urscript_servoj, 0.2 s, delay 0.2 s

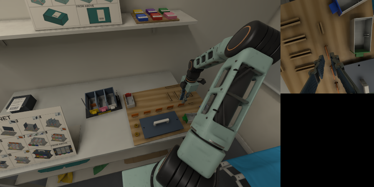R joints 52 47 25 95 -27 44 73, 470 -290 88, 0 1 -100, -100 -5 0, 20. Torso joints 425. Base. Head -12 47. Camera -3 118 741, 66 -14 -73, -21 -98 0
servoj([0.9002, 0.8283, 0.4412, 1.6611, -0.4656, 0.7670, 1.2797])
rq_move(218)
set_torso([0.425])
set_base([0.000, 0.000, 0.0000])
set_head([-0.2113, 0.8239])

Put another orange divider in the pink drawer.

servoj([0.8919, 0.8506, 0.4220, 1.6589, -0.4777, 0.7394, 1.2836])
set_base([0.000, 0.000, -0.0002])
